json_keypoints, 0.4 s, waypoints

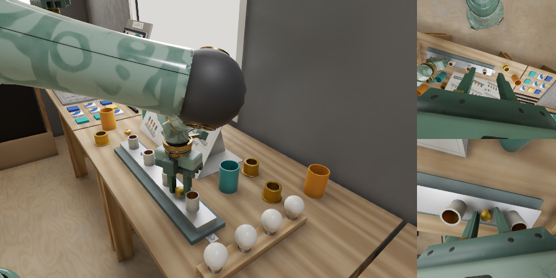R 375 -369 850, 1 0 -100, -10 -100 0, 33. L 369 -56 1194, 0 0 -100, 45 89 0, 48. Base. Camera -106 -637 1298, 82 33 -48, 38 -92 2
{"right": {"points": [374.0, -368.6, 969.6, 377.8, -342.6, 849.5, 372.6, -395.4, 849.7]}, "left": {"points": [368.3, -56.0, 1314.1, 384.2, -26.0, 1194.0, 353.5, -86.7, 1194.1]}, "base": [0.0, 0.0, 0.000]}

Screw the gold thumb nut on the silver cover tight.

{"right": {"points": [374.4, -367.8, 970.1, 356.4, -350.0, 849.9, 393.9, -387.5, 850.4]}, "left": {"points": [368.6, -55.9, 1313.9, 384.5, -25.9, 1193.9, 353.7, -86.7, 1194.0]}, "base": [0.1, 0.1, 0.000]}
